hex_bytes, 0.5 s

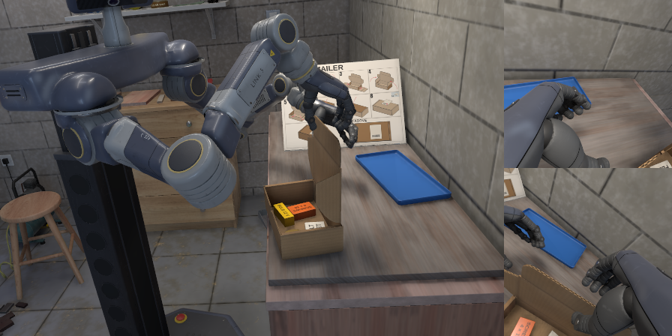R 135 291 859, -3 98 17, 98 -1 22, 38, tips 15 20 125, 21 74 125, 4 73 125, -12 73 122, -27 75 109. L 183 399 1018, -4 64 -77, -100 0 5, 73, tips 15 -3 124, 21 -91 125, 4 -91 125, -13 -91 121, -27 -90 109. Base. Camera 1390, -4 41 91, 100 9 0

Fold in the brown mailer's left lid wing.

7BC7F6987800800800CA28028578017FF78D80380179C80080079C8007FE79D80080481A8058008008003EC800800800800800800800800800800800800800800800800800800
